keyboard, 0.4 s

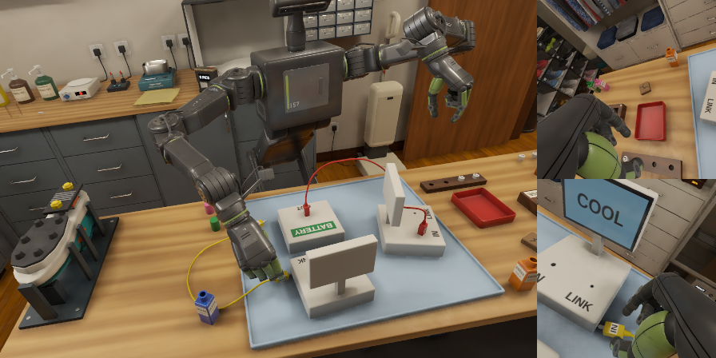R -32 564 467, 31 95 11, 35 0 -94, 17, tips 15 25 124, 15 70 125, 6 44 74, -10 40 66, -21 39 59. L 406 373 755, 0 100 0, -66 0 75, 17, tips 15 -25 124, 15 -69 125, 6 -43 74, -10 -40 66, -22 -39 59. Base. Camera 612, -5 57 82, 100 9 0

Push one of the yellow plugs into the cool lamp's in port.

R> d1 f22 w1 L> x1
